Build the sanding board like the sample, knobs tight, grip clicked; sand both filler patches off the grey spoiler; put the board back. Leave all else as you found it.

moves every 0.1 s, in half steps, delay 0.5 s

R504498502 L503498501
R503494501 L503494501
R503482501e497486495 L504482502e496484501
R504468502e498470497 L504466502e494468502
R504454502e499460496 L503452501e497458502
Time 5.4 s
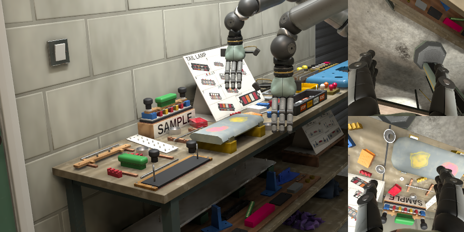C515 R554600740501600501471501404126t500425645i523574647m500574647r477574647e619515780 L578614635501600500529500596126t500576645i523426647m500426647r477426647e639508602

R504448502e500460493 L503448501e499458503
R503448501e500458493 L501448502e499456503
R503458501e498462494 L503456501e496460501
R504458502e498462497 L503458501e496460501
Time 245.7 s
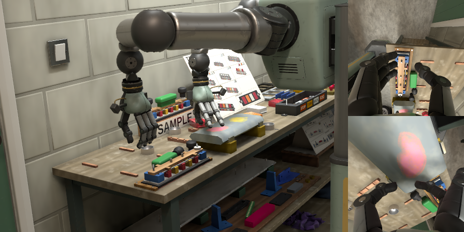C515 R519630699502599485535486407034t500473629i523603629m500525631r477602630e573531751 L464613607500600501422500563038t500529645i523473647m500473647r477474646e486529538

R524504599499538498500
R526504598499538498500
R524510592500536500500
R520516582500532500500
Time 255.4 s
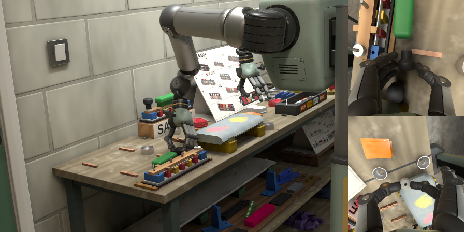C515 R571621762510599487560484422016t500481629i523580644m500515630r477577645e633525769 L496646678493590456418520554036t500528645i523475646m500474646r477473646e498530653

Li500505499m500514496r500505499
Lt500492498r500502500
Lt500493498i500503499m500512497
L501494497t500495499i500501500m500510498r500498501
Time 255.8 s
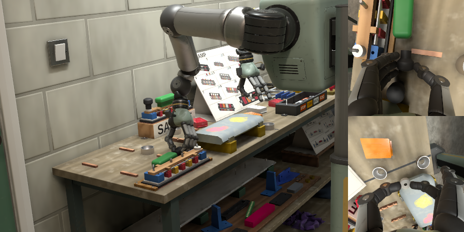C515 R571621762510599487560484422016t500481629i523580644m500515630r477577645e633525769 L496646678492589456418520554033t500524644i523478646m500474647r477477646e499530653

L501478497t500496499m500508498r500497501
L502460496t500497500i500499500
L502448496t500498500m500507499r500497501
L501448497t500499500
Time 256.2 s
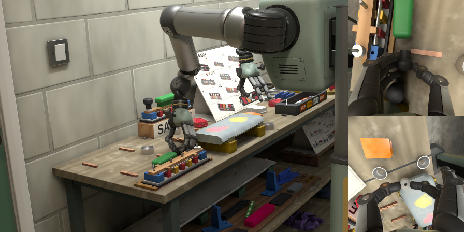C515 R571621762510599487560484422016t500481629i523580644m500515630r477577645e633525769 L495646678492589456418520554032t500522644i523481645m500473647r477483644e498530653

L501466497t500499500i500499501
L502488496500498500500m500506499
L501498497t500499500i500499501r500499500
Li500499500m500505499r500498500
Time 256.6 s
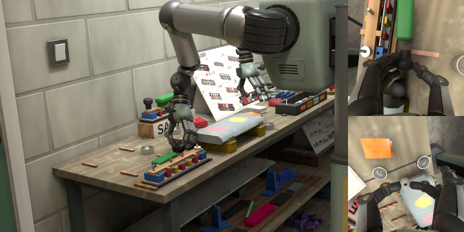C515 R571621762510599487560484422016t500481629i523580644m500515630r477577645e633525769 L496640678492590456418519554033t500523644i523480646m500473647r477480645e498527652

Lt500499500m500504499
Li500499500
Lt500496499i500501500m500506498r500501500
L501498497502502499500t500491497i500503499m500509498r500504499
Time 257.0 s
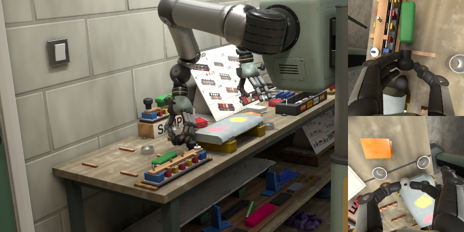C515 R571621762510599487560484422016t500481629i523580644m500515630r477577645e633525769 L496635678492590456418519554033t500525645i523479646m500474647r477479646e497522651

Lt500486495i500506498m500511497r500506498
L501498497500500500500
L496498493502498499500i500504499m500513496r500504499
L485498488509496496500t500489497m500515496r500502500
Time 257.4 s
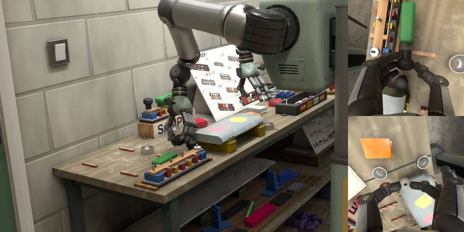C515 R571621762510599487560484422016t500481629i523580644m500515630r477577645e633525769 L496635678492590456418519554034t500525645i523478646m500474647r477477646e497522651

L472496483518494491500
L459496474526492485500i500503499
L454496470531492482500e423498390
L451496470532492484500e428514382
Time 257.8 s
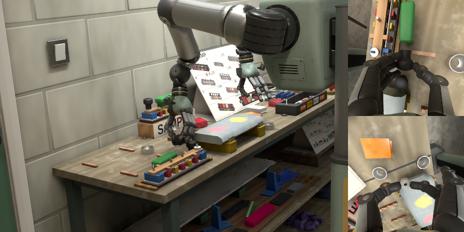C515 R571621762510599487560484422016t500481629i523580644m500515630r477577645e633525769 L496635678493590456418520554032t500522644i523482645m500473647r477482644e497522650

L451496470534492483500e436528377
L453496471534492483500e451526377
L450498471534492483500
L451496472532492484500
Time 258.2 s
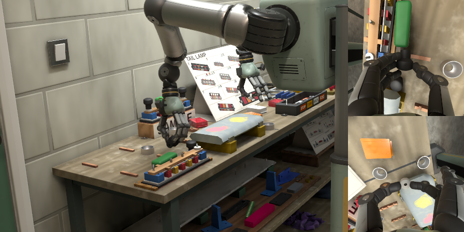C515 R571621762510599487560484422016t500481629i523580644m500515630r477577645e633525769 L487635674504596473417518553031t500522644i523482645m500473647r477484645e483520632

L451496470532492484500
L451498470532492484500
L450500471533492485500
L451498472533494485500
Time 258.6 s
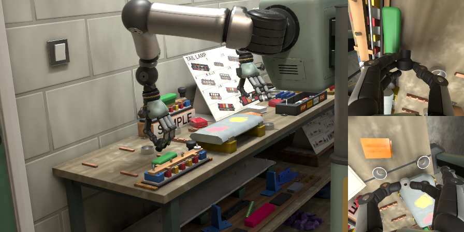C515 R571621762510599487560484422016t500481629i523580644m500515630r477577645e633525769 L477634669517599498416516552031t500522644i523482645m500473647r477484645e472524605

L450498471535494484500
L453498471534494483500
L451500470534492483500
L451500472533492485500
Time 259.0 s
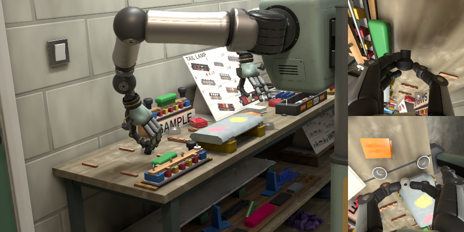C515 R571621762510599487560484422016t500481629i523580644m500515630r477577645e633525769 L467634664527594519415514550031t500522644i523482645m500473647r477484645e470528588

L451500472533494485500
L451498472533494485500
L454500473532494486500
L460500476528496489500
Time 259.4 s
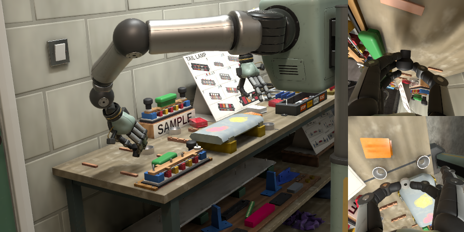C515 R571621762510599487560484422016t500481629i523580644m500515630r477577645e633525769 L456634658536583543414512549031t500522644i523482645m500473647r477484645e471535572

L467502479525496491500
L470504484522496490500
L473510484519496492500
L480516487516498495500
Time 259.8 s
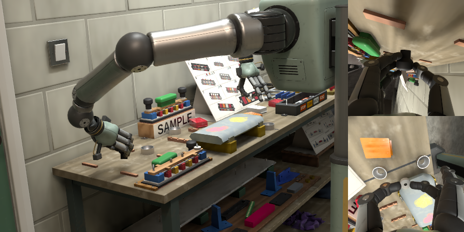C515 R571621762510599487560484422016t500481629i523580644m500515630r477577645e633525769 L445634653542565564413510548031t500522644i523482645m500473647r477484645e473543565

L487520492511498495500
L494522494
L499516498503500501500
L502506499t500490497m500516495
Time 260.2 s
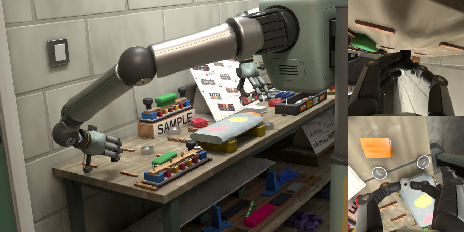C515 R571621762510599487560484422016t500481629i523580644m500515630r477577645e633525769 L438635649545549575412508547031t500522644i523482645m500473647r477484645e473552566

hold
hold
hold
hold
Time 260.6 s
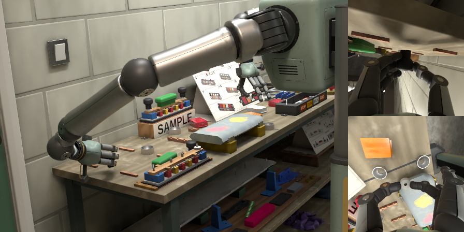C515 R571621762510599487560484422016t500481629i523580644m500515630r477577645e633525769 L435640648545542579412508546031t500522644i523482645m500473647r477484645e474560570

hold
L504496502
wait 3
L503500501
L501500502499500503500
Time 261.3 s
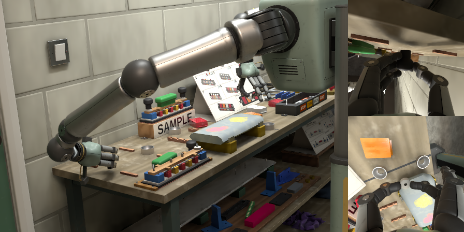C515 R571621762510599487560484422016t500481629i523580644m500515630r477577645e633525769 L435640648545542579412507547031t500522644i523482645m500473647r477484645e474561570

L501500502
Ri500499500m500492495 L500500500501500504500
hold
L502500499501500504500
Ri500498501 L503502501
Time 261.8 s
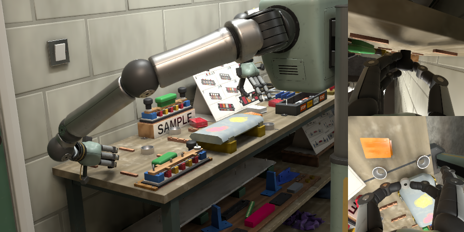C515 R571621762510599487560484422016t500481629i523580644m500515630r477577645e633525769 L435640648545542579412507547031t500522644i523482645m500473647r477484645e474561570

L501502502501500504500
hold
L501500502501500504500
L503502501
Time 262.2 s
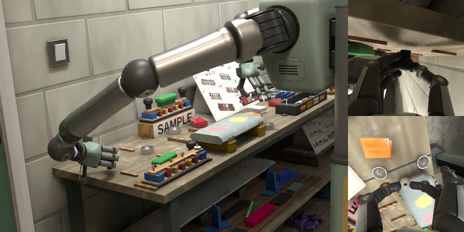C515 R571621762510599487560484422016t500481629i523579645m500515630r477577645e633525769 L435641649544543579412505547031t500522644i523482645m500473647r477484645e474560570

L502504499498500501500
L502508499
L502508499
L503508498
